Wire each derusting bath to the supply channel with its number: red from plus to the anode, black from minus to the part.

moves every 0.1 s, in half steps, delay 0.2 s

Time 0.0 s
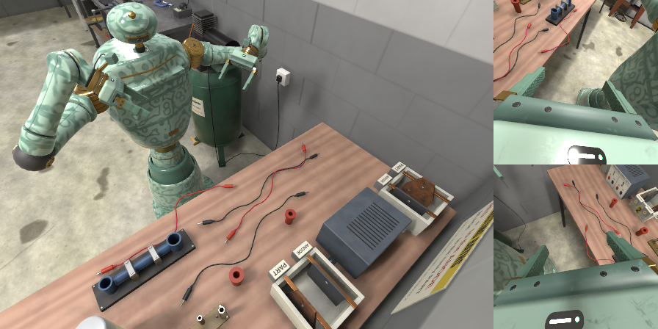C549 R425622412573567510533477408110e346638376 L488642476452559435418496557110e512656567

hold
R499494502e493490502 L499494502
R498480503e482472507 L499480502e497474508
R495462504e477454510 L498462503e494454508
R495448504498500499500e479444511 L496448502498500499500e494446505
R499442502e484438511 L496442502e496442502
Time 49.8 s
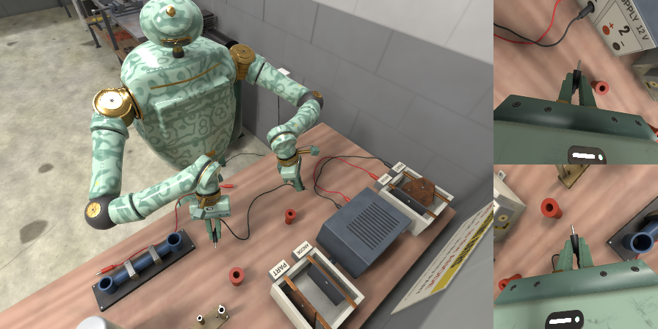C549 R482682335512590458401506485013e409653337 L551686377535591480469491405013e563649452

R574502516502468494500 L513526467488538503500
R575510481503468492500 L511528473486536505500
R569516449502468491500 L509530474488536506500
R560522445500470493500 L509534474489536504500
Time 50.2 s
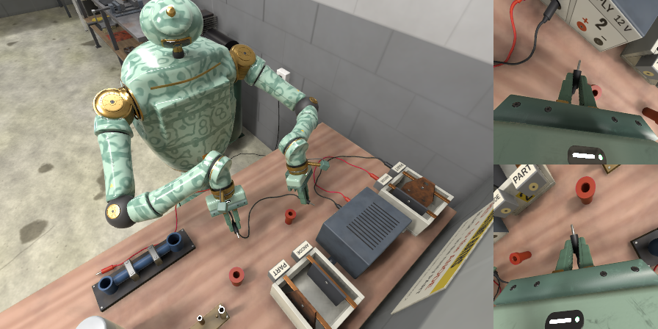C549 R497683338526590465408511461013e417659342 L555693369525590465445483418013e561656456

R549524459500474493500 L508532476492532504500
R541520473499480494500 L506528482493524502500
R529518482499486494500 L504520485493518502500
R520512487500490497500 L502514491496512502500
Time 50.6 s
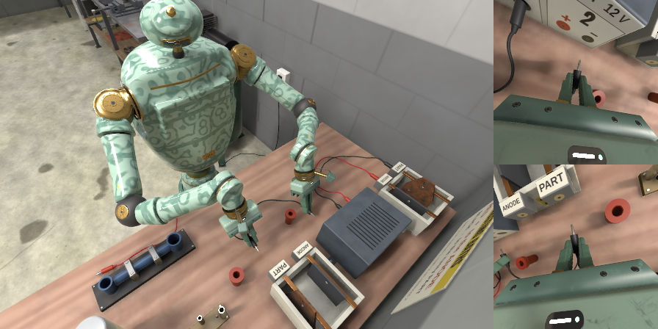C549 R509688329535589472418515444013e421662344 L557700364513588455429476434013e561660459

R512508491501494498500 L501508496499508502500
R509506494 L500504497499506502500
R505504496498498499500 L501504498
hold
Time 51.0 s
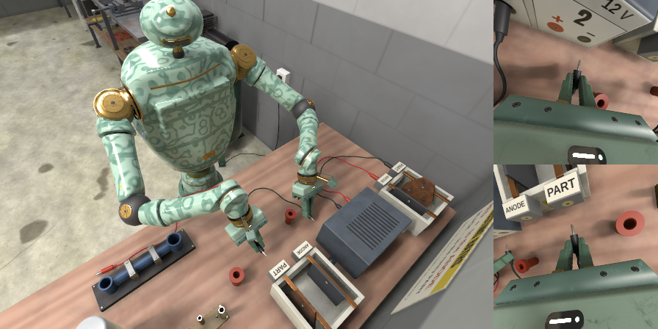C549 R512690327538589474421516440013e422663345 L557702362508588452425474440013e560661460

hold
hold
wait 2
R507500490 L507498490498502499500
R513500480 L515498481
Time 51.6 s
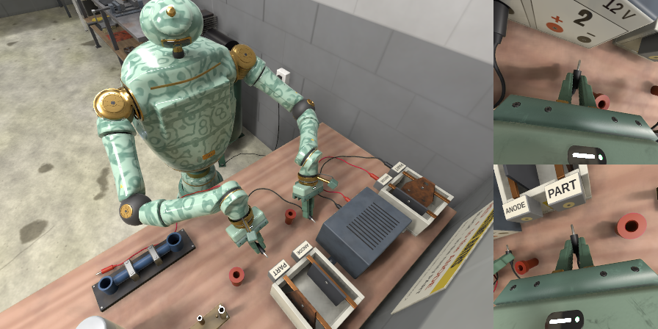C549 R512691326539588473422516440013e422663345 L558702362508588452425474440013e560661460

R517500475 L519498475
R517500478 L518498476
R513500482 L513498482
R508498486500502500500 L511498488
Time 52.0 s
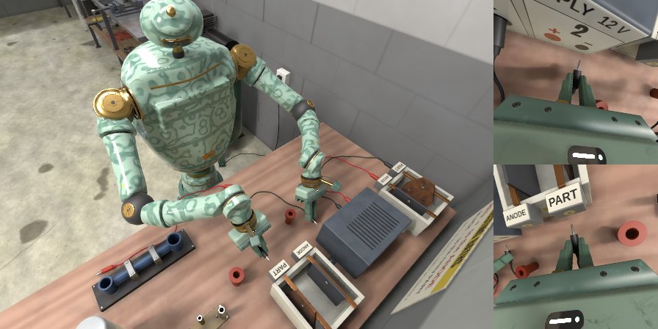C549 R515691322538589474422516440013e425661345 L561702358508587452424474441013e559660456

R508498489 L508498489
R510498490 L510498487
R510500487 L511498486
R511500486 L511498483498500499500
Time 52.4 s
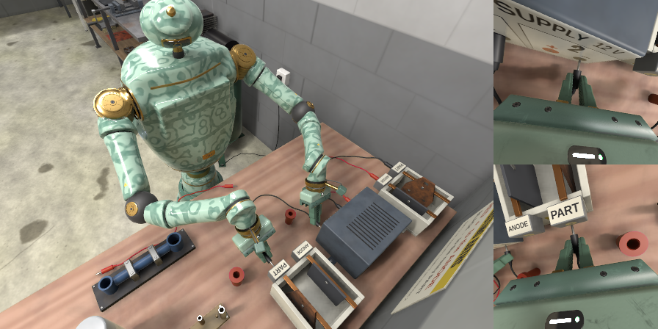C549 R518691319538589474421516440013e428660345 L563702355508587452424474441013e558659453

R508498489 L516496479495500496500
L521496473494498495500
L522496474494498495500
R505500494 L523494473
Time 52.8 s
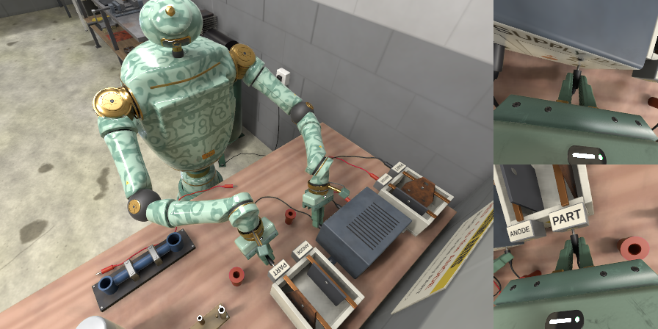C549 R519691318538589474421516440013e429659346 L565702353508587452424474441013e557659451

L521494476492498497500
R506500492 L519494479
R512498484498500496500 L512496487495500496500
R518498473495500494500 L504496495498500499500
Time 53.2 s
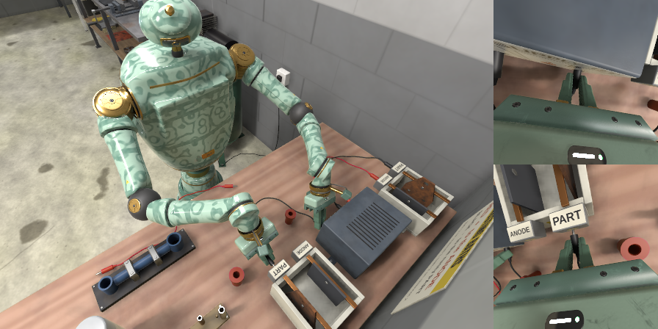C549 R519691318538589474421516440013e430659346 L566702352508587452424474440013e557658449

R519498469494500495500 L501496496
R520498467492502494500
hold
L500496493499502502500
